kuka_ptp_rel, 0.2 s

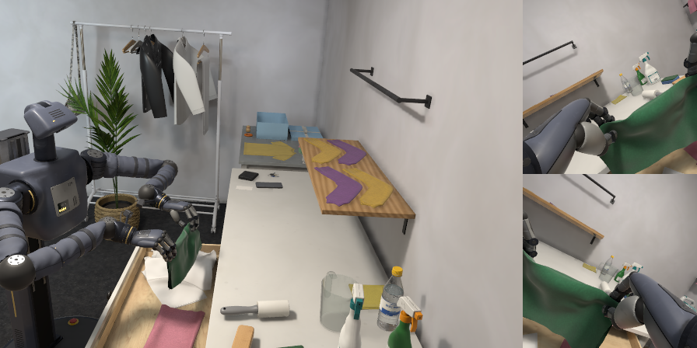R joints 77 43 -86 124 9 -67 91, 575 -62 253, 53 25 -81, 82 8 57, 0, tips 17 43 123, 16 57 125, 4 55 125, -13 50 122, -27 52 109. L joints 71 51 -81 132 6 -77 92, 556 133 250, 57 -14 -81, -82 -8 -57, 0, tips 17 -43 122, 24 -58 125, 3 -58 125, -13 -53 122, -28 -54 109. Torso joints 578. Base. Camera 1194 -1227 1042, -25 90 -35, 96 29 6

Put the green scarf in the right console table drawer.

R: PTP_REL {A1 -0.06, A2 -0.10, A3 -0.02, A4 -0.08, A5 -0.09, A6 -0.02, A7 0.03}
SET_base({forward 0.0, left -0.1, turn_left -5.90})
